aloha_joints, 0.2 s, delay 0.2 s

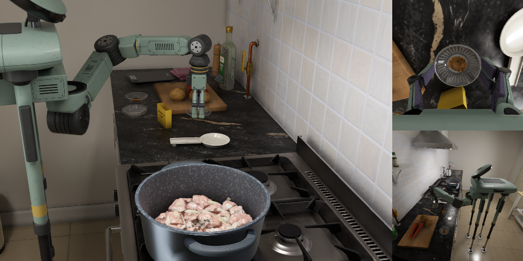R joints -62 113 79 100 65 96 -21, 699 57 68, 0 0 -100, -36 -93 0, 93. Torso joints 598. Base. Camera 144 -1512 693, 30 87 -39, 95 -32 2
[-1.076, 1.978, 1.375, 1.743, 1.134, 1.675, -0.364, 0.78, 0.598, 0.000, 0.000, 0.000]

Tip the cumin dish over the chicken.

[-1.032, 1.999, 1.306, 1.730, 1.100, 1.736, -0.429, 0.74, 0.600, 0.000, 0.000, 0.000]
